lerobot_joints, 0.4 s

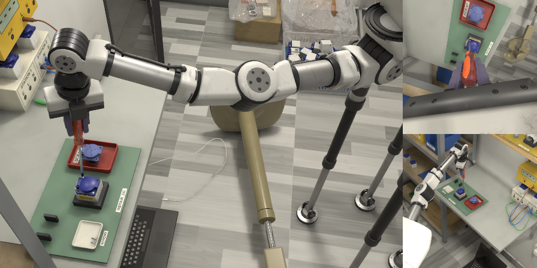R joints -13 96 59 34 -65 -104 -113, 957 -29 261, 13 -2 -99, -99 -10 -13, 22. Torso joints 678. Base. Camera 883 662 1066, -18 -59 -79, -96 29 0
{"j1.pos": -12.9, "j2.pos": 95.8, "j3.pos": 58.9, "j4.pos": 33.8, "j5.pos": -65.1, "j6.pos": -104.0, "j7.pos": -113.0, "grip.pos": 20, "t1.pos": 678.1, "forward.pos": 0.0, "left.pos": 0.0, "turn_left.pos": 0.0}

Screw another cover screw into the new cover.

{"j1.pos": -13.1, "j2.pos": 95.4, "j3.pos": 59.0, "j4.pos": 34.4, "j5.pos": -65.0, "j6.pos": -104.0, "j7.pos": -113.3, "grip.pos": 0, "t1.pos": 678.1, "forward.pos": 0.0, "left.pos": 0.0, "turn_left.pos": 0.0}
